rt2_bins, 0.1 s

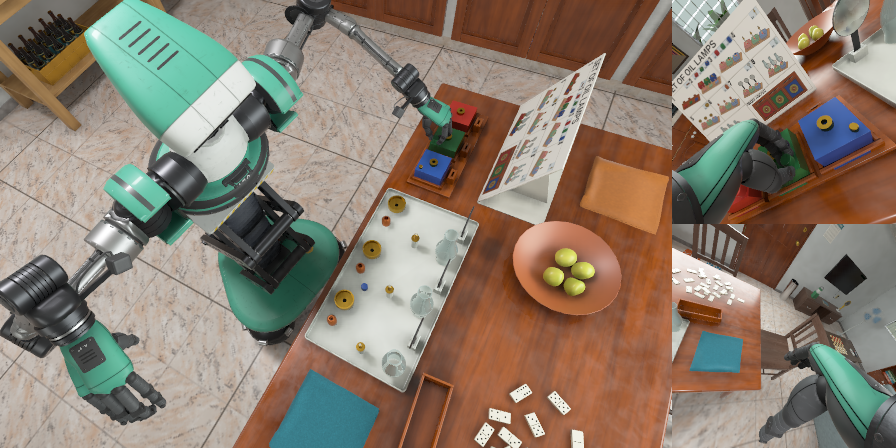R 397 -418 435, 0 0 -100, 94 -34 0, 96, tips 15 -12 123, 21 106 124, 4 106 125, -13 107 122, -28 104 102. L 405 519 74, 6 1 -100, -97 -22 -6, 8, tips 15 -34 125, 24 -60 126, 5 -55 125, -10 -43 56, -22 -41 51. Base. Camera 755 -260 1092, -36 31 -88, 78 62 -10

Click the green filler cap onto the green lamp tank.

0 128 128 128 128 128 128 0 128 128 128 128 128 128 128 128 128 128 128 128 128 128 128 128 128 128 128 128 128 255 128 128 128 128 128 128 128 128 128 128 128 128 128 128 128 128 128 128
